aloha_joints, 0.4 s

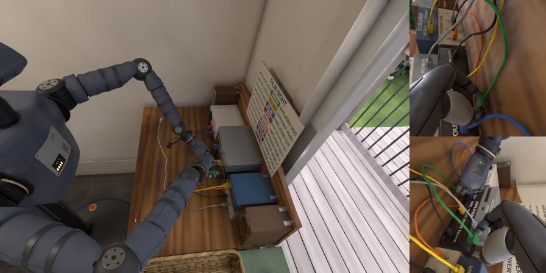R joints 92 26 -108 87 73 -21 -29, 651 8 139, 64 4 -76, -2 100 4, 7, tips 14 31 124, 15 61 126, 7 45 64, -10 43 57, -22 41 52. L joints 98 31 -145 87 149 16 -87, 659 183 13, 60 19 -77, -33 94 -3, 5, tips 14 -33 125, 15 -62 126, 7 -44 65, -10 -41 58, -21 -39 53. Torso joints 676. Base. Camera 501 -439 870, 14 66 -74, 99 -12 9
[1.715, 0.535, -2.527, 1.513, 2.609, 0.281, -1.518, 0.05, 0.014, -0.033, 0.125, 0.015, -0.062, 0.126, 0.007, -0.044, 0.065, -0.010, -0.041, 0.058, -0.021, -0.039, 0.053, 1.612, 0.454, -1.886, 1.520, 1.275, -0.360, -0.504, 0.08, 0.014, 0.031, 0.124, 0.015, 0.061, 0.126, 0.007, 0.045, 0.064, -0.010, 0.043, 0.057, -0.022, 0.041, 0.052, 0.676, 0.000, 0.000, 0.000]

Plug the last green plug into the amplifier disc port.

[1.668, 0.620, -2.383, 1.479, 2.442, 0.117, -1.531, 0.00, 0.017, -0.053, 0.118, 0.019, -0.040, 0.118, 0.007, -0.045, 0.063, -0.010, -0.042, 0.056, -0.021, -0.041, 0.051, 1.612, 0.453, -1.886, 1.520, 1.274, -0.361, -0.503, 0.00, 0.015, 0.039, 0.122, 0.017, 0.051, 0.123, 0.007, 0.045, 0.064, -0.010, 0.043, 0.057, -0.021, 0.041, 0.052, 0.676, 0.000, 0.000, 0.000]
